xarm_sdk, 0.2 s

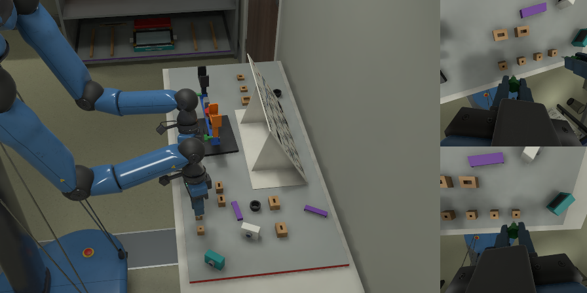R 532 -180 114, 4 -10 -99, 20 -97 11, 20. L 527 -11 125, 1 -35 -94, -32 -89 33, 20. Base. Camera 467 -1186 1348, 9 71 -70, 99 -13 0
right.set_servo_cartesian([532.0, -179.8, 114.5, 173.9, -1.2, 11.7])
right.set_gripper_position(185)
left.set_servo_cartesian([527.2, -11.3, 125.3, 160.8, -7.0, -17.7])
left.set_gripper_position(185)
base.move(0.0, 0.0, 0.0)

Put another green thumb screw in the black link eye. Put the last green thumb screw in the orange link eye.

right.set_servo_cartesian([530.0, -157.9, 125.9, 165.7, 0.4, 27.4])
right.set_gripper_position(85)
left.set_servo_cartesian([524.8, 13.5, 130.4, 152.2, -4.0, -1.1])
left.set_gripper_position(87)
base.move(-0.1, -0.1, 0.0)
